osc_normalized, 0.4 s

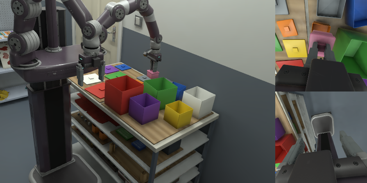R 349 -19 1139, 0 0 -100, 0 -100 0, 94. L 112 633 965, 1 5 -100, 99 -17 1, 20. Base. Camera 1197 -560 1619, -63 62 -46, 66 74 9

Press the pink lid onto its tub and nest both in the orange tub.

[0.000, 0.000, 0.000, 0.000, 0.000, 0.000, -1.00, -0.019, 0.020, -0.188, 0.000, -0.009, -0.014, 1.00, 0.000, 0.000, 0.000]
